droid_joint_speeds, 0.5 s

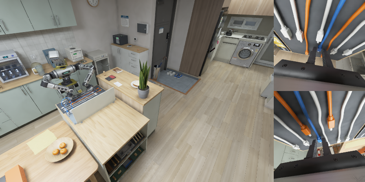R joints 103 23 -129 97 -90 89 -15, 428 -229 24, -6 -57 -82, 100 -10 0, 19. L joints 97 22 -120 93 -97 95 -20, 447 207 24, 0 58 -82, -100 2 1, 21. Torso joints 350. Base. Camera 1972 -505 1151, -53 60 -60, 75 66 0

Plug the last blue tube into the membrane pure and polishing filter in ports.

[-0.11, 0.03, 0.08, -0.04, -0.09, 0.05, 0.00, 0.83, -0.04, -0.01, -0.02, -0.03, -0.03, -0.04, 0.01, 0.81, 0.000, 0.000, 0.000, 0.000]
